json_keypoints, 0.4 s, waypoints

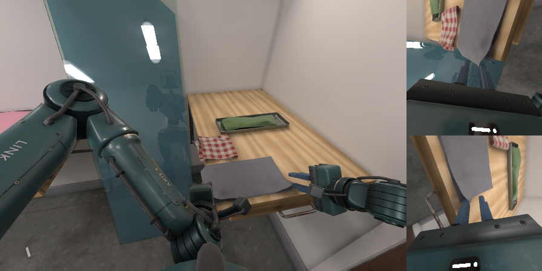R 424 -266 852, 70 31 -64, 63 15 76, 22. L 365 2 853, 78 -7 -63, -63 -14 -76, 22. Base. Head 2 38. Camera 116 3 1259, 79 3 -61, 4 -100 0
{"right": {"points": [340.1, -302.4, 929.6, 410.8, -268.7, 836.3, 437.7, -262.3, 868.6]}, "left": {"points": [271.8, 10.0, 928.7, 351.6, -1.1, 837.2, 378.3, 4.7, 869.7]}, "base": [0.0, 0.0, 0.000], "head": [0.036, 0.662]}

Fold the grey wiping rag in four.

{"right": {"points": [340.6, -330.8, 938.0, 411.6, -297.1, 844.9, 438.4, -290.8, 877.3]}, "left": {"points": [256.7, 50.0, 936.8, 336.7, 37.0, 845.8, 363.4, 41.6, 878.5]}, "base": [0.0, 0.1, 0.000], "head": [0.037, 0.662]}
